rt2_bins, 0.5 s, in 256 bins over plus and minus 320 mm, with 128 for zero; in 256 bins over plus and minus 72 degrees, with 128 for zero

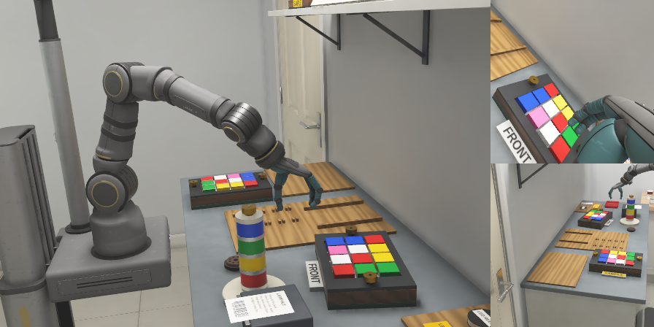R 460 -225 1103, 0 0 -100, 100 0 0, 56, tips 12 5 104, 18 74 105, 3 73 105. Base. Camera 223 -1204 1493, 13 95 -28, 99 -16 -7

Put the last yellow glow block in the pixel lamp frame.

1 128 128 128 128 128 128 77 128 128 128 128 128 128 128 128 128 128 128 128
